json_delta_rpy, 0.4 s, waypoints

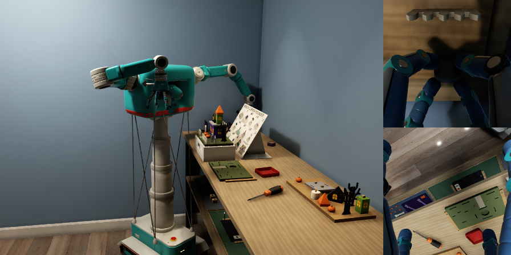R 381 -298 364, 0 1 -100, 29 96 1, 126, tips 0 -73 123, 72 0 123, 0 72 123, -72 0 123. L 122 776 50, -1 0 -100, -98 -18 1, 26, tips 0 20 123, 19 0 123, 0 -19 123, -19 0 123. Base. Camera 1715 -1370 658, -70 67 -23, 69 72 0

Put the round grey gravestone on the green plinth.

{"right": {"position": {"x": -0.3, "y": -0.1, "z": 0.0}}, "left": {"position": {"x": 0.0, "y": 0.0, "z": -0.1}, "grip": 0.13, "thumb": {"thumb_x": 0.0, "thumb_y": -5.0, "thumb_z": 0.0}, "index": {"index_x": -5.0, "index_y": 0.0, "index_z": 0.0}, "middle": {"middle_x": 0.0, "middle_y": 5.0, "middle_z": 0.0}, "ring": {"ring_x": 5.0, "ring_y": 0.0, "ring_z": 0.0}}}
